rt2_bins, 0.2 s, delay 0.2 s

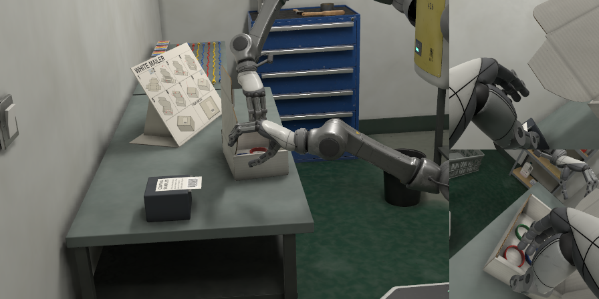R 594 -165 983, -1 0 -100, -11 99 0, 42, tips 14 22 134, 25 80 136, 7 80 135, -12 80 131. L 661 185 1008, 75 -25 -62, -58 20 -79, 59, tips 12 -13 134, 25 -88 135, 6 -89 135, -11 -89 131. Base. Camera 733 1680 1580, -1 -94 -35, -100 4 -6

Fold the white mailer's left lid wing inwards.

0 128 128 113 128 128 128 182 128 129 128 128 126 128 128 126 128 128 126 128 128 128 128 128 128 128 109 128 128 128 128 128 128 128 128 128 128 128 128 128 128 128
